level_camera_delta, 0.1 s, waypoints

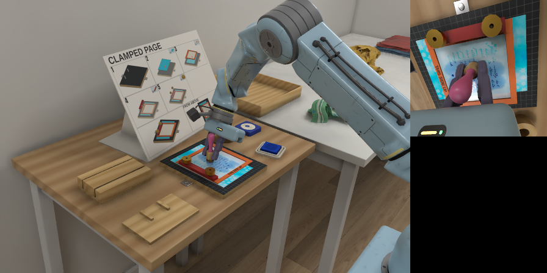R 32 536 940, -29 89 -35, -76 0 65, 19. Camera 1383, 2 46 89, 100 -5 0

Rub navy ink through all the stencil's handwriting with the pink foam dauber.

R491503507499500501481
